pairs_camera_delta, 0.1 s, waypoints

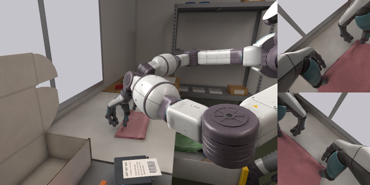R -57 94 1086, 7 95 30, -100 5 5, 32, tips 21 32 153, 30 84 155, 6 84 154. L -95 153 895, 7 96 28, 90 6 -43, 30, tips 21 -33 153, 30 -83 154, 6 -84 154. Base. Camera 1273, 1 -95 -31

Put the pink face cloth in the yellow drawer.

R: position x=+1 y=-27 z=-9 rotation rx=+0.3 ry=+0.3 rz=-0.8 grip=+1 thumb thumb_x=+0 thumb_y=+0 thumb_z=+0 index index_x=+0 index_y=+0 index_z=+0 middle middle_x=+0 middle_y=+0 middle_z=+0 | L: position x=+0 y=-26 z=-9 grip=+2 thumb thumb_x=+0 thumb_y=+1 thumb_z=+0 index index_x=+0 index_y=-1 index_z=+0 middle middle_x=+0 middle_y=-1 middle_z=+0 | base forward=+0 left=+0 turn_left=+0.0
